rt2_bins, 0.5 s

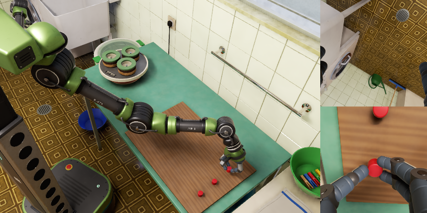R 337 -870 889, 0 0 -100, 24 97 0, 12, tips 0 -15 145, 12 13 147, -12 14 147. L 532 684 954, 33 34 -88, -94 6 -33, 126, tips 0 75 145, 12 -74 147, -12 -74 147. Base. Camera -372 -949 1981, 58 36 -73, 53 -85 0

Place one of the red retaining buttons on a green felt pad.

0 146 183 137 128 128 154 255 128 128 128 128 128 128 128 128 128 128 128 128 128 128 128 0 128 128 128 128 128 128 128 128 128 128 128 128
